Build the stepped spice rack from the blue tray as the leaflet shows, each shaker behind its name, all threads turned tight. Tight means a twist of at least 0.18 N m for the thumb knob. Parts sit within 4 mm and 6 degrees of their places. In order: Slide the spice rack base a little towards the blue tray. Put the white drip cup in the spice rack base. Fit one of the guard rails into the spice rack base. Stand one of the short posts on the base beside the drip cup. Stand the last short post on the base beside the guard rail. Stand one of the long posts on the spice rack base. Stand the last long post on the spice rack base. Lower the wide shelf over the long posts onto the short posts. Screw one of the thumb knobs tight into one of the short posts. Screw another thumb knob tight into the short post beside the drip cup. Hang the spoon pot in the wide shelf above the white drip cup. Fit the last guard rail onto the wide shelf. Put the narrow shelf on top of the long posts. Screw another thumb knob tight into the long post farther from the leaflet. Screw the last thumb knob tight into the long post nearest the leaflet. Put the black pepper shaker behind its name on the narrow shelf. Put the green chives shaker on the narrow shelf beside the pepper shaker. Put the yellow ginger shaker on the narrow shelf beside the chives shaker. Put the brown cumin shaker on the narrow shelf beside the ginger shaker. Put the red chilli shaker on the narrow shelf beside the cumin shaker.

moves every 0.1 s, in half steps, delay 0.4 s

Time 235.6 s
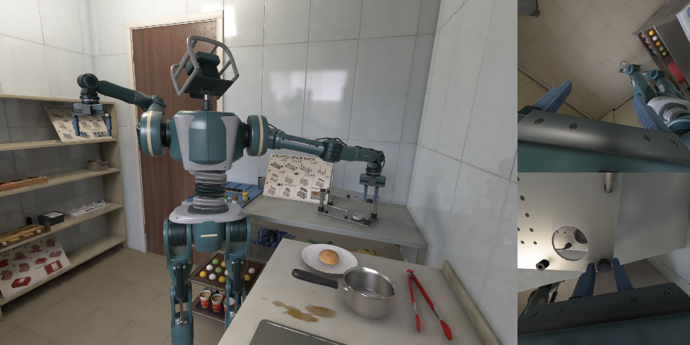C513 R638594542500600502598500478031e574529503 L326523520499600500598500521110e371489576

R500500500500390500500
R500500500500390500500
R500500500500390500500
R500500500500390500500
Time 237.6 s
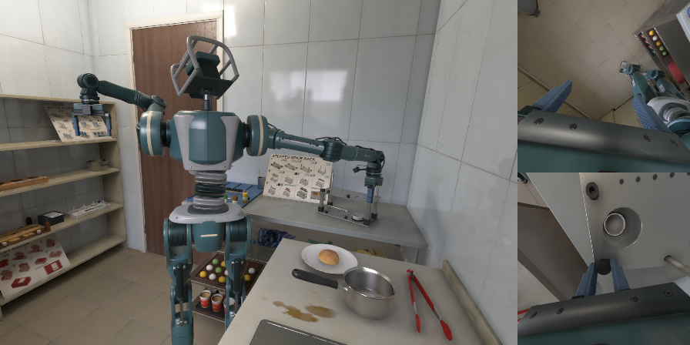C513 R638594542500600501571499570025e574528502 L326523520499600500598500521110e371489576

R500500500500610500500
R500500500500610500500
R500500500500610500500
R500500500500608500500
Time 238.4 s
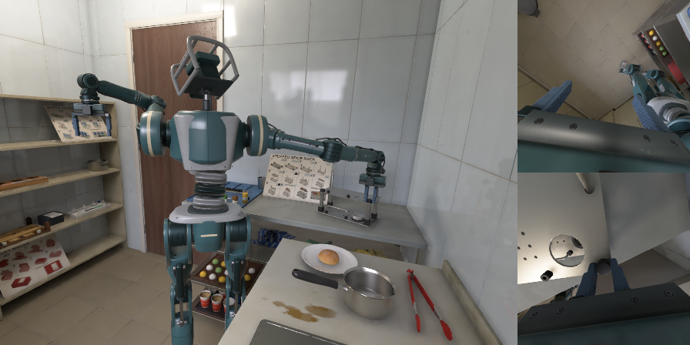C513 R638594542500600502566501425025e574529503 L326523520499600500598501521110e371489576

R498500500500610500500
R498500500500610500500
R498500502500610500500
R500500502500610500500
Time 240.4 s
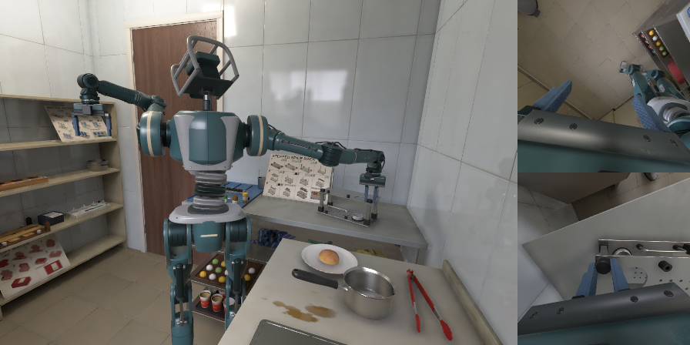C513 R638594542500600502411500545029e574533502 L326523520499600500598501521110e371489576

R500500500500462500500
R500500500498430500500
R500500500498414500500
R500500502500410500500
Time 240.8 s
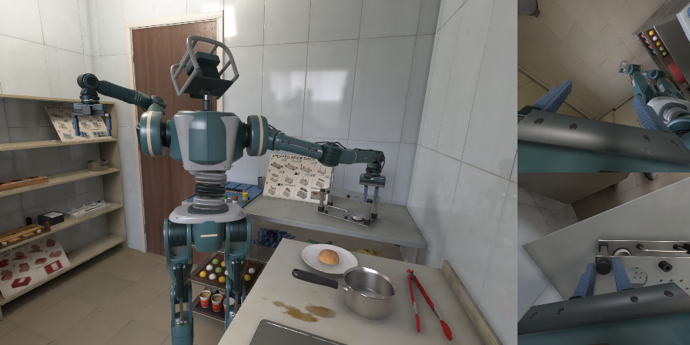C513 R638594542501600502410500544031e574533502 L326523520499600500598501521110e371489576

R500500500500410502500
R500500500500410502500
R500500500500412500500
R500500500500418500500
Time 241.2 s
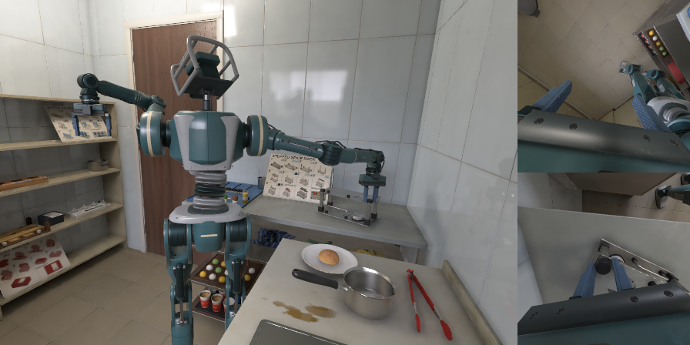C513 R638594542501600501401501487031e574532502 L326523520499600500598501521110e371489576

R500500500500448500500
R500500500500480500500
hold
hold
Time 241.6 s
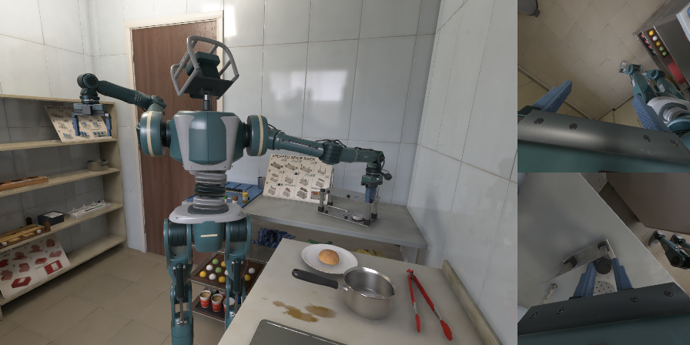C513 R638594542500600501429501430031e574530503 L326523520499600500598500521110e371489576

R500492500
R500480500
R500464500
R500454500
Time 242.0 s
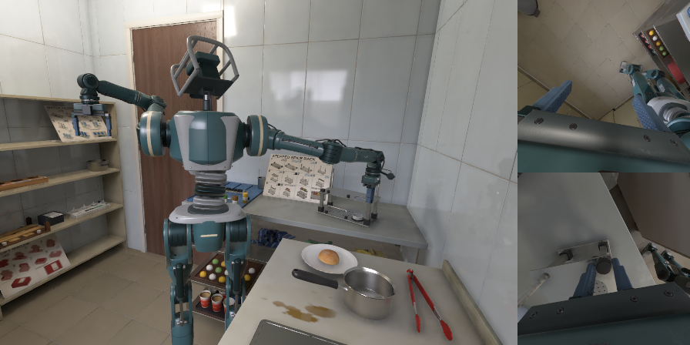C513 R638594542500600501435501424031e574530502 L326523520499600500598500521110e371489576

R500458500
R500468500
R500484500
hold
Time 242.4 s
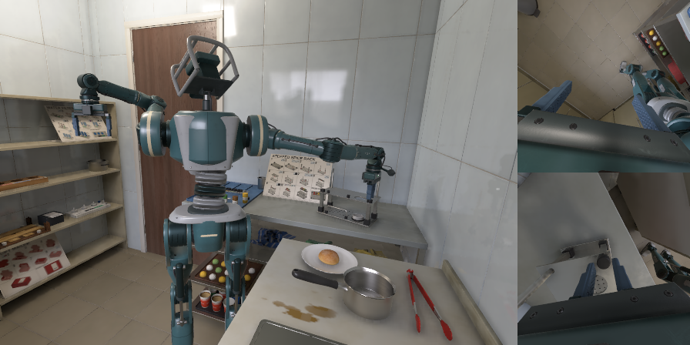C513 R638586542501600501435501424031e574527502 L326523520499600500598501521110e371489576

R500500500
hold
B500500501
B500500511
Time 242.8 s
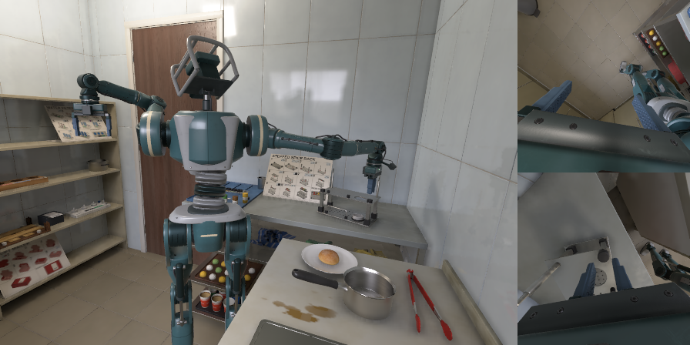C513 R638582542500600501435501424031e574526501 L326523520499600500598501521110e371489576

B499501528
B499501545
B499501555
B499501557
B498502551
B499501538
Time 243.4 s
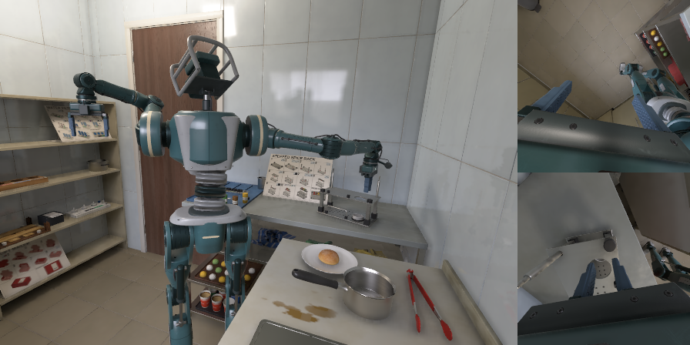C513 R635583556500600501441501419031e574526510 L325523510499600500596501528110e366489569

B499500520
hold
hold
hold
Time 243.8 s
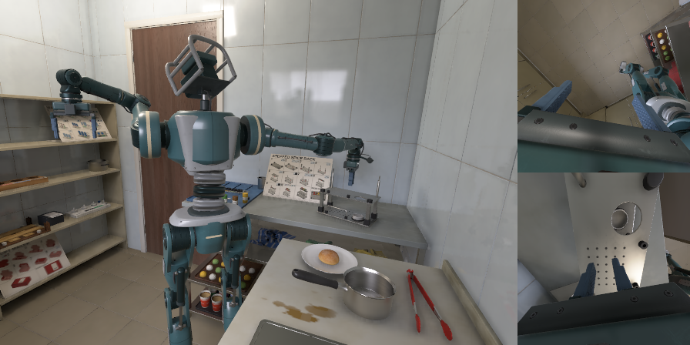C513 R625582582500600501454501411031e572526528 L325523491500600500591500542110e357489556

hold
hold
hold
R485500504500500500484
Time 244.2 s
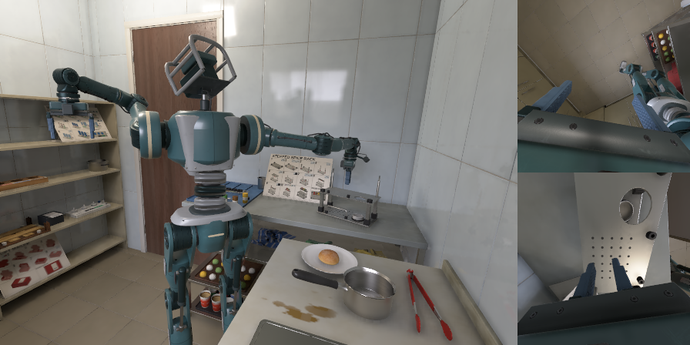C513 R624583584500600501455501411031e572526529 L326523490499600500590500543110e357489555

R468500512
R443498520500498500500
R420498525500494500500
R405500530502490498500
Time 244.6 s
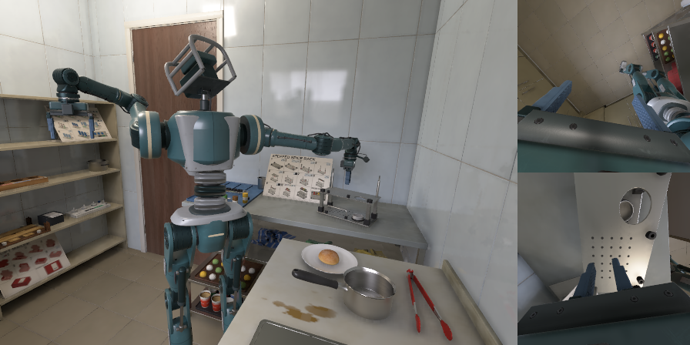C513 R623583584500600501455501411030e571526529 L326523490499600500590501543110e357489555

R401500531502488498500
R399502531502486500500
R401504533502486500500
R401506533502486500500e499512504
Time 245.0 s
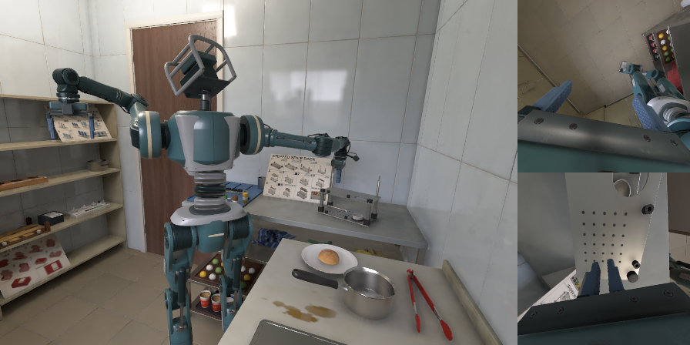C513 R607582590501600502458502409015e570526523 L326523490499600500590501543110e357489555

R400508535502484500500
R404508537502484498500
R404508537502484498500
R406506540502484498500
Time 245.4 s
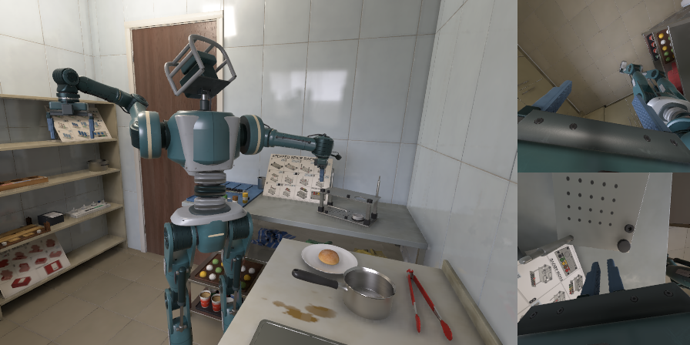C513 R586583596502600503468504405015e570527521 L326523490499600500590501543110e357489555

R408508540502484498500e508502547
R408508542502484498500e506504559
R405508546502482498500
R407508548502480498500
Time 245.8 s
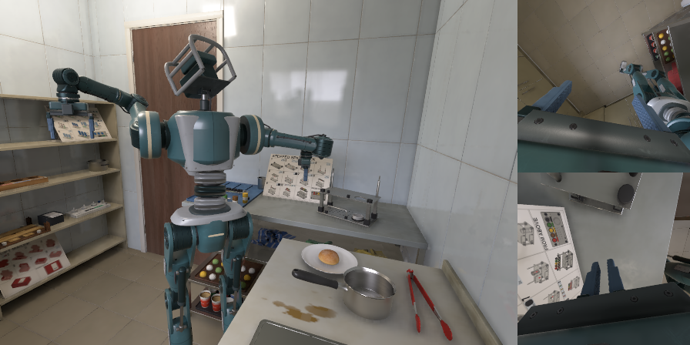C513 R565584605504600505480506402015e571527527 L326523490499600500590501543110e357489555

R408510550502480498500
R412510553503480496500
R414510555503480496500
R416510557503480496500
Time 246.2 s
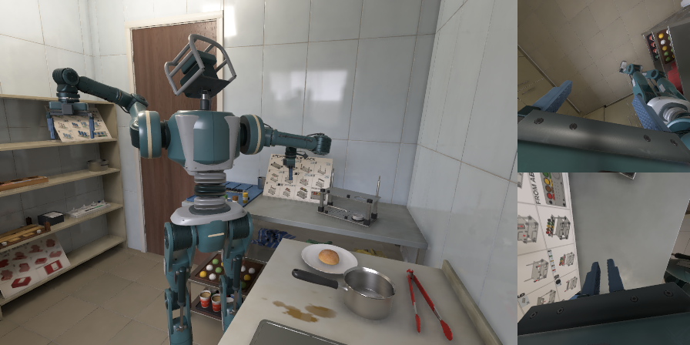C513 R545586614505600507493507401015e572526542 L326523490499600500590501543110e357489555

R419508562501478496500
R422510566501476496500
R426512571503476496500
R432512573503476496500
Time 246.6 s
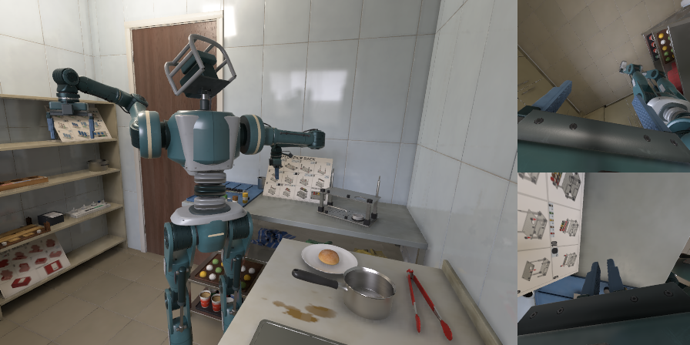C513 R526588626507599509508509401015e569522564 L326523490499600500590500543110e357489555

R435510576503476494500
R443510579503474494500e433484578 Le500502500
R450512586503472494500
R459510591503472494500
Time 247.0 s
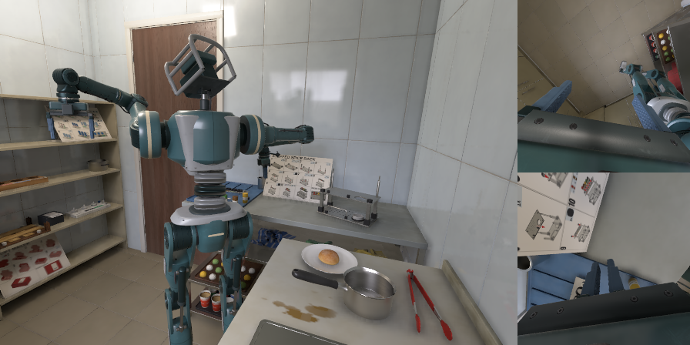C513 R510591641509599511526509404015e558518586 L326523490499600500590501543110e357489555

R467514592501472492500
R479512596501472492500
R489512599501472492500
R498512601501472492500e424514538
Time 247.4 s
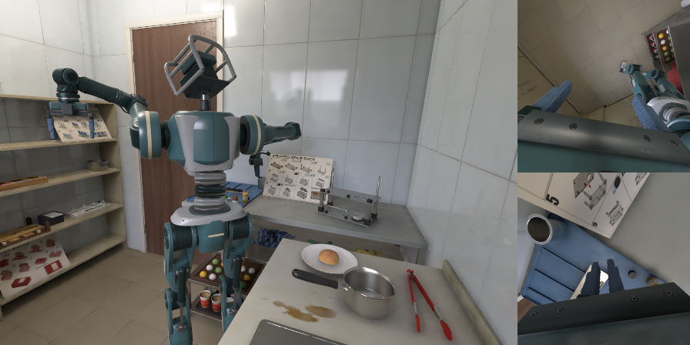C513 R498593659511598514545508411015e543516601 L325523490499600500590500543110e357489555

R509514598501472492500e421520534
R522514592501474492500
R532514577501478494500
R544512546503486496500
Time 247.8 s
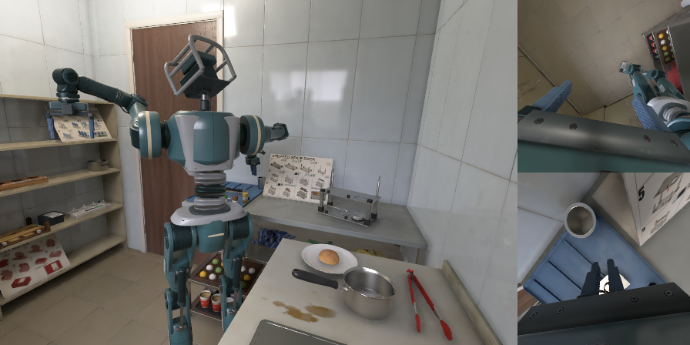C513 R495596681514598517563505422015e527519612 L326523490499600500590501543110e357489555

R554510515503492496500
R551506499
R533506492
R517504494
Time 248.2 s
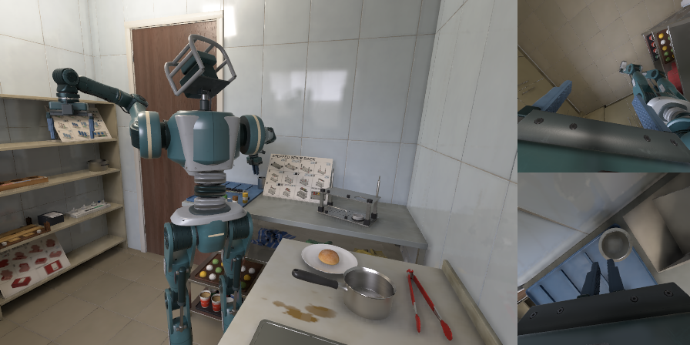C513 R501599696515597520574502433015e513525616 L325523490500600500590500543110e356489555

hold
hold
hold
hold
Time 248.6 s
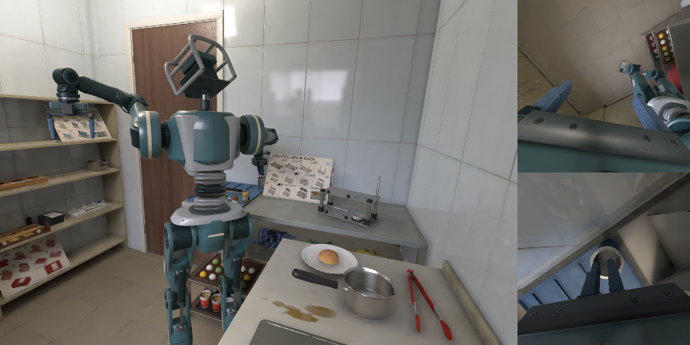C513 R508600696516597521575502434015e518525615 L326523490500600500590500543110e357489555

hold
R502500500
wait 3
R500506498
R500512498
R500522498
R498530500500498500500
R498532500
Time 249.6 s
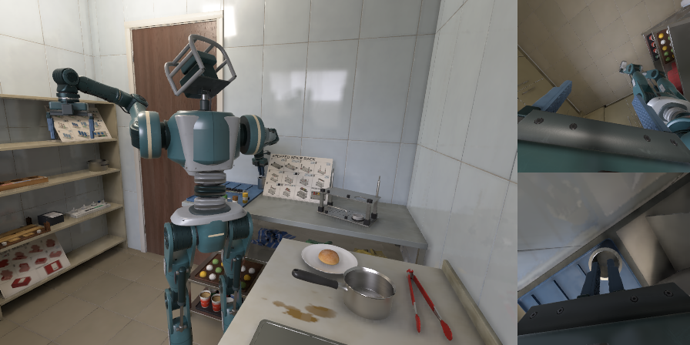C513 R509600696516597521575502434015e518526614 L326523490499600500590500543110e357489555

R498526500
R500518498
R500512500
hold
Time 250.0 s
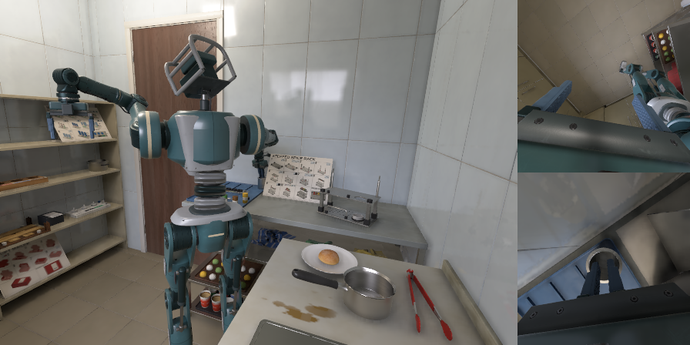C513 R509605695516597521576502435015e516529615 L326523490499600500590500543110e357489555

hold
hold
R500500500498500500521
R500502500
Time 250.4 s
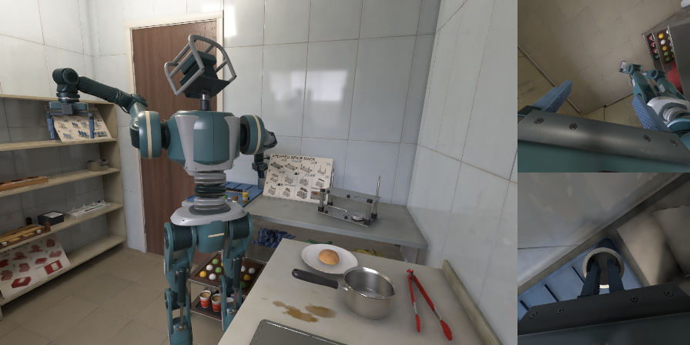C513 R509609695516597521576502435015e515531615 L326523490499600500590500543110e357489555

hold
hold
hold
hold
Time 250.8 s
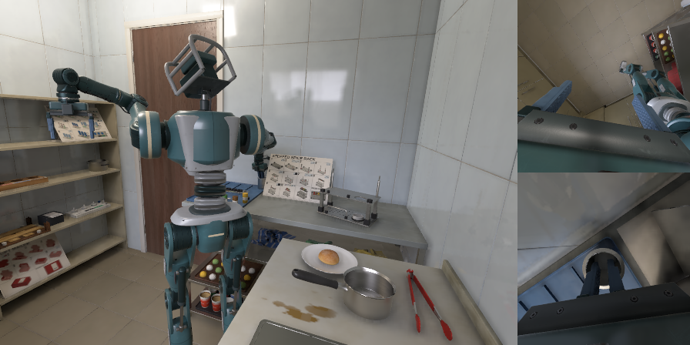C513 R508609695516597520576501435022e514531615 L326523490499600500590500543110e357489555

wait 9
R500494500
R500484500
R500462500
R496444501e519460496
R494424503e519452496
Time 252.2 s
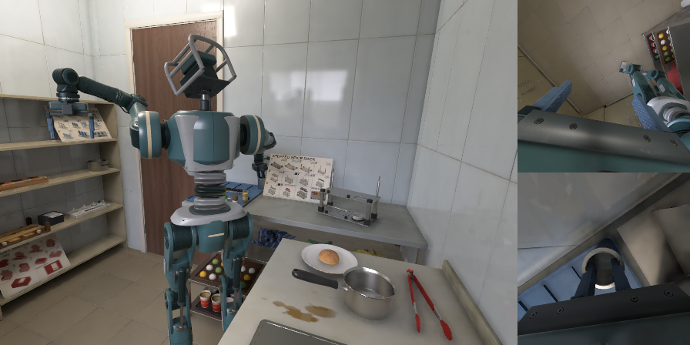C513 R508609695516597520576501435028e515531615 L326523490499600500590500543110e357489555

R490410503e517452496
R487400504e512452498
R485398504e502450498
R487398506500500500500
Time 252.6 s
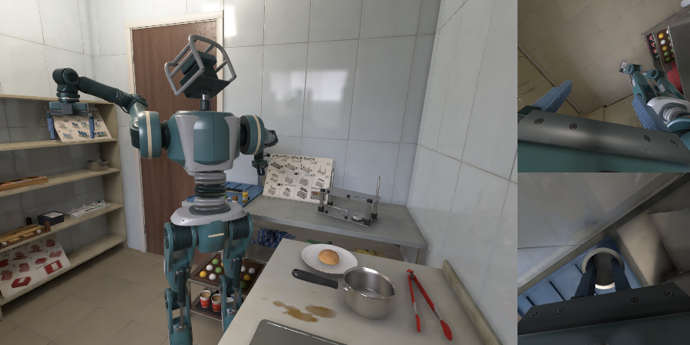C513 R508600695516597520576501435028e518524615 L326523490499600500590501543110e357489555

R487398506
R485398506
R485398504
R485398504
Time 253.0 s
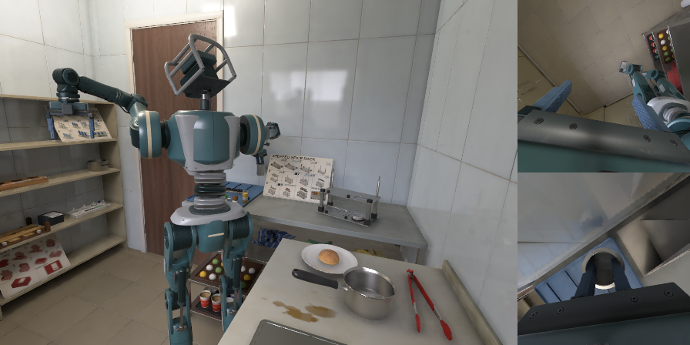C513 R505578696516597520576501435028e520513614 L326523490499600500590501543110e357489555

R487398504
R487402504
R487410504
R489432505
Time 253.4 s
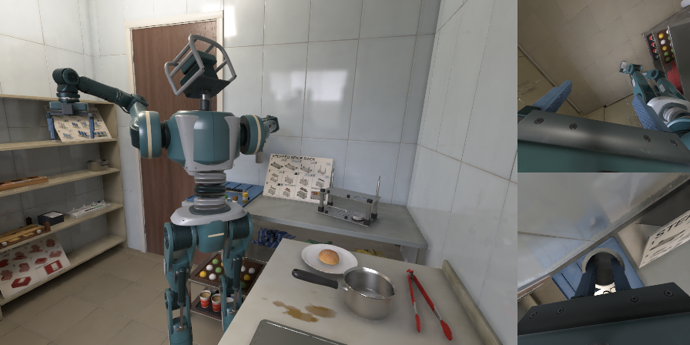C513 R502553697516597520576501435028e516505614 L326523490499600500590501543110e357489555

R494456503
R498480502
R500492500
hold
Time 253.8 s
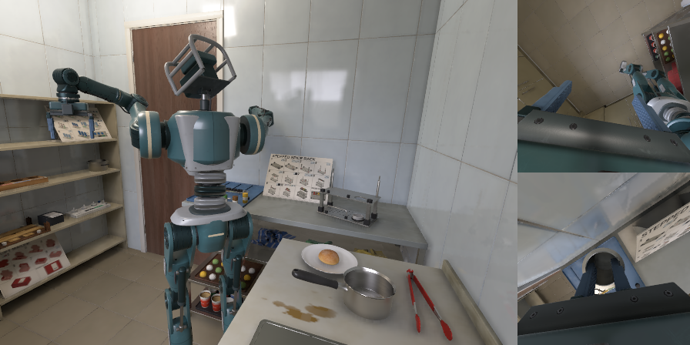C513 R500536698515597520576502435028e506498615 L326523490499600500590501543110e357489555

R500500500
hold
B500500499
B500501497
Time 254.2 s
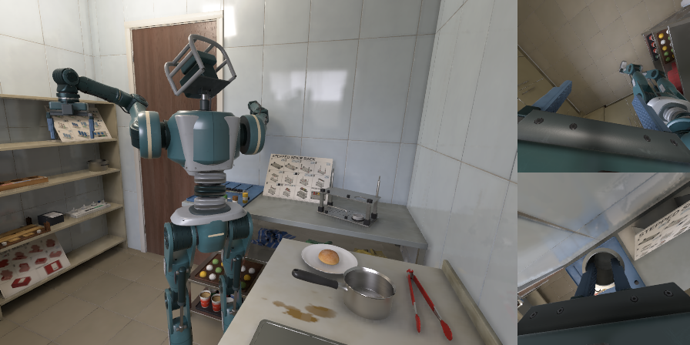C513 R499532698516597520576501435028e504497615 L326523490499600500590501543110e357489555

B501501495
B501502493
B501502491
B501503489
B502503487
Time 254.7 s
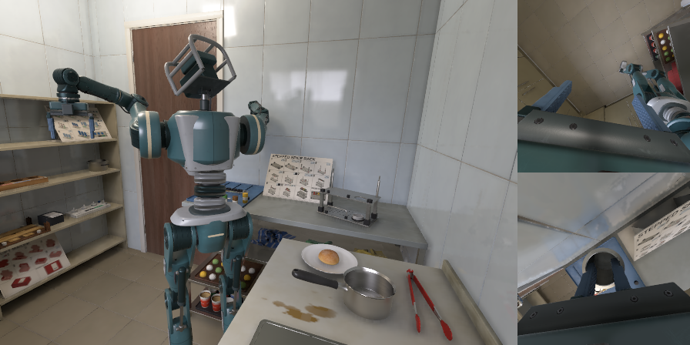C513 R501532697516597520576501435028e504497615 L325523491499600500591500542110e357489555

B502504486
B502504485
B502504484
B502504483
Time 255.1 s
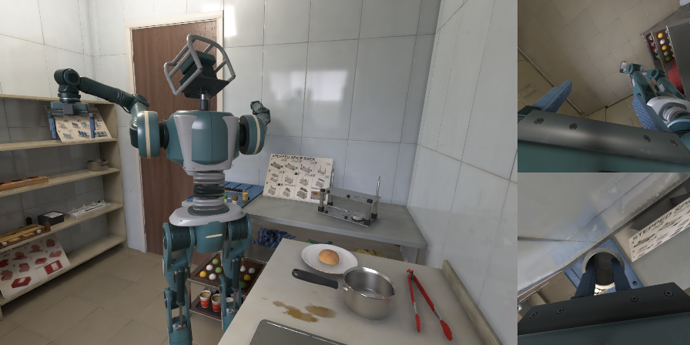C513 R506532696516597519573501432028e506497613 L323523495499600500592501539110e357489558

B502505483
B503505483
B503504483
B502504483
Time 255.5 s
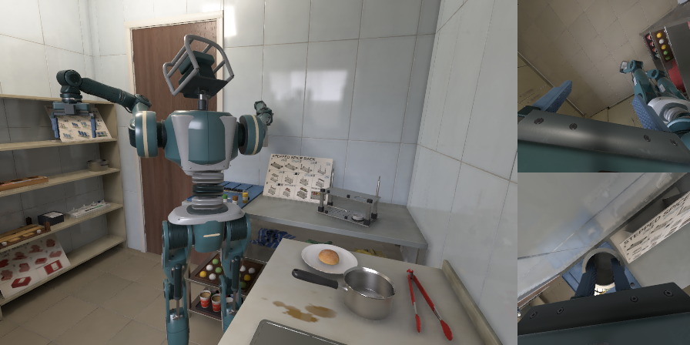C513 R513532693517597519570501429028e510497610 L321523501499600500594500535110e358489563

B502504484
B502504485
B502504486
B501503488
